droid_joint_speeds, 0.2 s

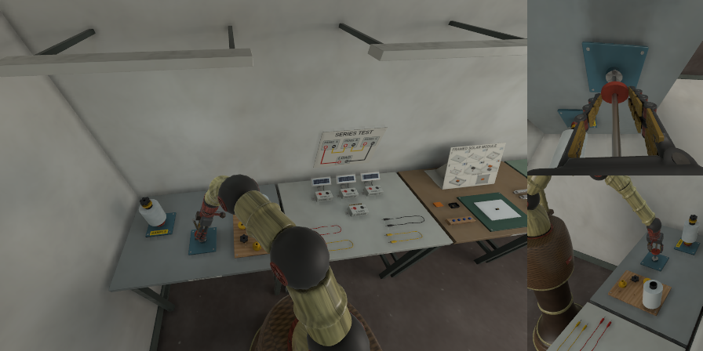R joints -18 41 46 57 44 34 -104, 660 318 109, 3 42 -91, -100 9 1, 55. Torso joints 411. Camera 57 169 1103, 65 -23 -73, -33 -94 0

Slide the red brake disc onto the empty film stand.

[0.00, 0.25, 0.04, -0.20, 0.11, -0.07, -0.13, 0.65, 0.000]
